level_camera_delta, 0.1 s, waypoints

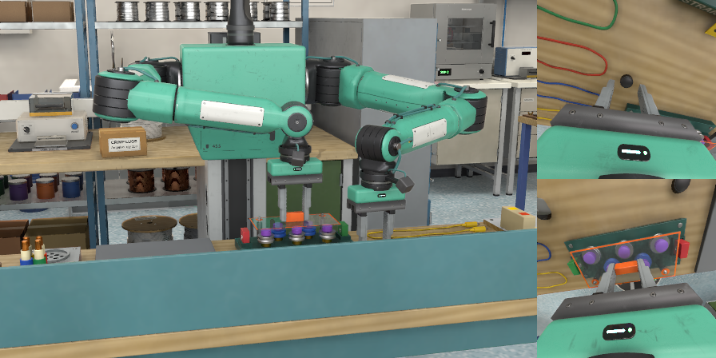R 55 423 1467, 0 100 0, -98 0 -21, 39. L 219 460 1389, 0 100 0, -95 0 -30, 44. Base. Camera 500, 0 23 97, 100 0 0

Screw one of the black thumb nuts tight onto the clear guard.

R500501500500501500490 L501500500500498499500 B500500500
